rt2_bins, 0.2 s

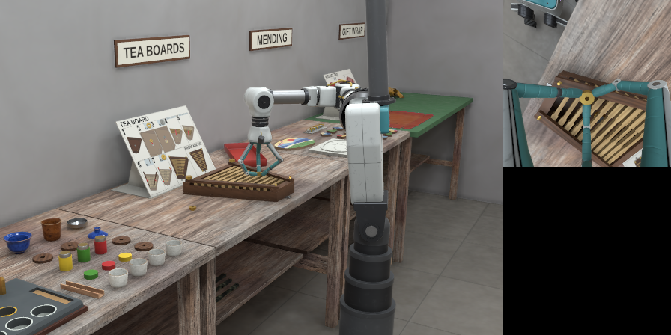R 412 -362 70, 1 0 -100, 97 -24 1, 19, tips 0 -16 166, 14 8 166, -15 7 166. Base. Camera -27 1683 687, 21 -94 -26, -97 -22 1

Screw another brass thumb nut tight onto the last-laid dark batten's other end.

0 108 123 128 128 128 143 248 128 128 128 128 128 128 128 128 128 128 128 128
